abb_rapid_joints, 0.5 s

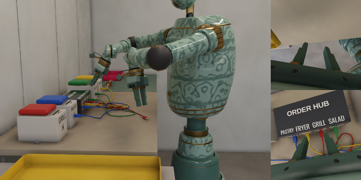R joints 82 57 -88 116 77 -92 -72, 512 -281 158, 49 -12 -86, -27 -96 -1, 42. L joints 82 34 -93 122 128 -128 93, 329 159 131, -12 25 -96, -68 -73 -11, 42. Torso joints 383. Base. Camera 631 1486 443, -20 -96 -18, -98 20 0
T_ROB_R: MoveAbsJ [81.8,57.0,-88.4,116.3,77.1,-92.5,-72.0], vmax, fine, tool0;
T_ROB_R: g_MoveTo 41.6;
T_ROB_L: MoveAbsJ [82.2,34.4,-92.6,122.5,128.1,-127.9,92.8], vmax, fine, tool0;
T_ROB_L: g_MoveTo 41.9;
Set_torso [382.9];
Set_base [0.0,0.0,0.0];

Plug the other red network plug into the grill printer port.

T_ROB_R: MoveAbsJ [82.3,74.3,-85.2,114.1,80.7,-80.8,-94.6], vmax, fine, tool0;
T_ROB_L: MoveAbsJ [80.0,9.5,-98.1,109.6,132.7,-133.8,90.0], vmax, fine, tool0;
Set_base [0.3,0.0,0.0];
